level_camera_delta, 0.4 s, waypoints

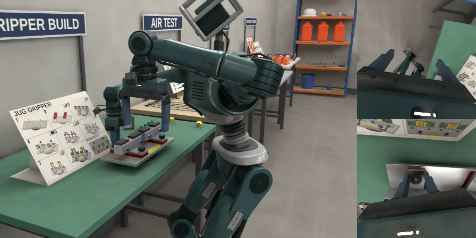R -264 498 1403, 1 100 -1, 14 1 99, 38. L -87 262 890, 0 100 0, -87 0 50, 110. Base. Camera 578, 0 27 96, 100 0 0

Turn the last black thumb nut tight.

R500499500498389501500 L500500500 B500500500
